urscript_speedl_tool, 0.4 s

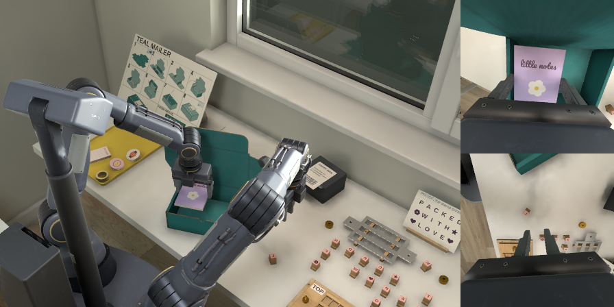R 157 1160 1056, 0 100 0, 57 0 82, 26. L -111 1234 1214, 3 99 13, 97 1 -25, 89. Base. Camera 1343, 0 66 75, 100 0 0

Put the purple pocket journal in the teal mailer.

speedl(in_tool([0.000, 0.000, 0.000, 0.00, 0.00, 0.00]), a=5) # right
rq_move(194) # right
speedl(in_tool([-0.022, 0.022, 0.174, 0.00, 0.00, 0.02]), a=5) # left
rq_move(57) # left
set_base([0.000, 0.000, 0.000])
